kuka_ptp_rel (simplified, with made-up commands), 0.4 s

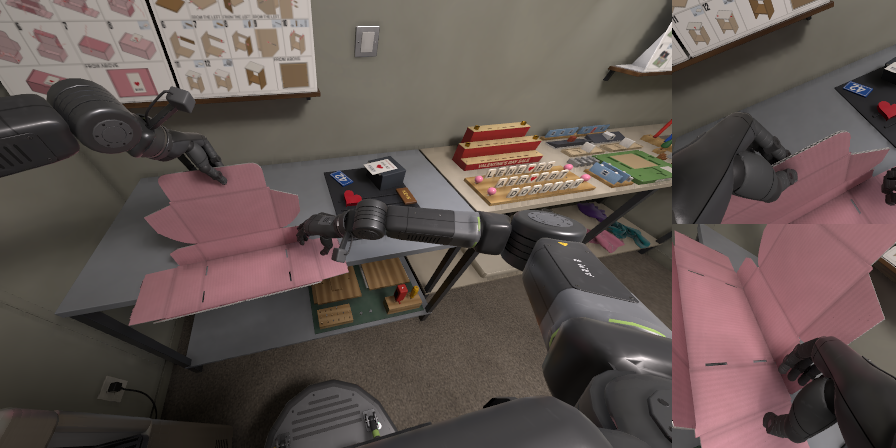R joints 70 42 -85 106 52 -36 24, 488 -39 869, 15 18 -97, 61 76 23, 50, tips 15 15 125, 21 80 125, 4 79 126, -12 79 122, -28 82 110. L joints 119 45 -110 98 87 -49 64, 563 146 1080, 0 -35 -94, -100 1 -1, 0, tips 16 -38 124, 21 -50 125, 4 -50 123, -12 -48 122, -27 -48 109. Torso joints 290. Base. Head -12 44. Camera 92 -17 1380, 67 -15 -73, -21 -98 1

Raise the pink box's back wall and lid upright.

R: PTP_REL {A1 4.32, A2 -0.23, A3 -2.41, A4 -12.26, A5 21.66, A6 10.32, A7 -21.41}
L: PTP_REL {A1 -0.04, A2 0.05, A3 -0.03, A4 0.08, A5 -0.08, A6 0.05, A7 0.05}
L: SET_middle({middle_x -0.5, middle_y -0.9, middle_z 1.0})
